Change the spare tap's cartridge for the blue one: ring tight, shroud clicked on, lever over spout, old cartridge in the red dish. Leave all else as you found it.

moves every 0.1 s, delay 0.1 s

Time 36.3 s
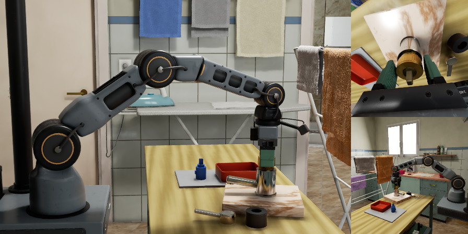C510 R567596608500600500466500406057e488526582

R500500500500555501500
R500501500500556500500
R500500500500555500500
R500499500500555500500
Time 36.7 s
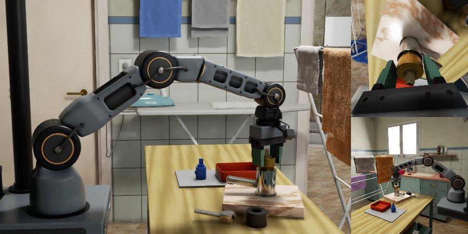C510 R567596608500600500408500462057e489527582

R500500499500556500500
R500500500500555500500
R500500500500549500500
R500500500500540500460
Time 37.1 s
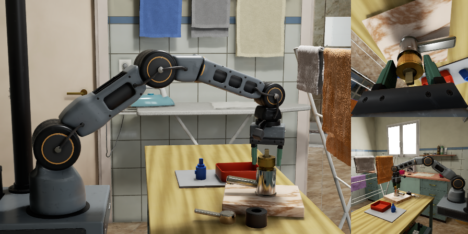C510 R567596608500600500409500541057e489526582

R500500500500525500460
R500499500500510500460
R500500500500500500500
R500500500500493500500
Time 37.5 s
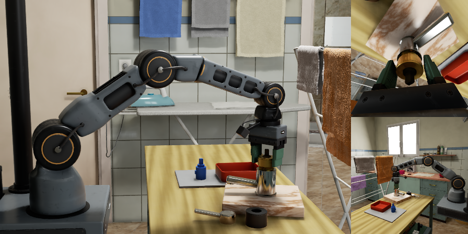C510 R567596608500600500425500566053e488526582

R500500499500479500460
R500500499500465500490
R500500499500454500490
R500500499500447500490
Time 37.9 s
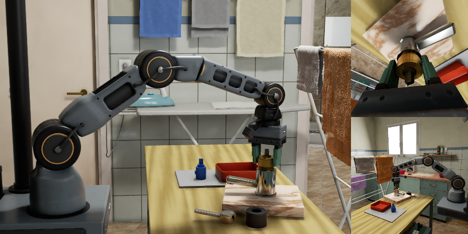C510 R567596608500600500406500534049e488526582

R500500500500445500500
R500500500500444500500
R500500500500444500500
R501500499500445500500
